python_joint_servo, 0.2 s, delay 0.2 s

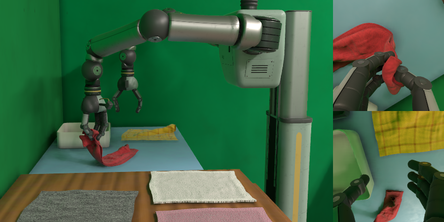R joints 116 47 -128 107 -67 11 -29, 513 -291 150, 0 1 -100, -100 7 0, 71, tips 0 -45 145, 23 43 147, 0 43 147, -23 44 146. L joints 96 9 -113 63 -73 16 5, 632 81 109, -1 0 -100, 76 65 -1, 5, tips 0 10 145, 23 1 145, 0 -13 148, -23 -2 145. Torso joints 719. Base. Camera 502 1581 425, -9 -98 -15, -100 9 0
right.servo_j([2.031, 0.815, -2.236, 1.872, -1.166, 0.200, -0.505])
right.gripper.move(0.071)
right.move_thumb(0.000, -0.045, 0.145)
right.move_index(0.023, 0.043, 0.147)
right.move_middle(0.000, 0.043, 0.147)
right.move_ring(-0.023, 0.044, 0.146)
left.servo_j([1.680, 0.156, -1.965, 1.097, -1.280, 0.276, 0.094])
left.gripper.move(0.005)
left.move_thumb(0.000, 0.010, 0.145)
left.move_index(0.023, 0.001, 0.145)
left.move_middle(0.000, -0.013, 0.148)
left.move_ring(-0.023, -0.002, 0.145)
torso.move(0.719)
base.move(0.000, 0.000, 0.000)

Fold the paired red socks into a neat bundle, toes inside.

right.servo_j([2.028, 0.814, -2.237, 1.869, -1.164, 0.199, -0.506])
right.move_middle(0.000, 0.044, 0.147)
right.move_ring(-0.023, 0.043, 0.147)
left.servo_j([1.740, 0.138, -1.962, 1.369, -1.237, 0.242, 0.671])
left.gripper.move(0.000)
left.move_thumb(0.000, -0.009, 0.135)
left.move_index(0.023, 0.009, 0.141)
left.move_middle(0.000, 0.002, 0.142)
left.move_ring(-0.023, 0.005, 0.142)
torso.move(0.720)
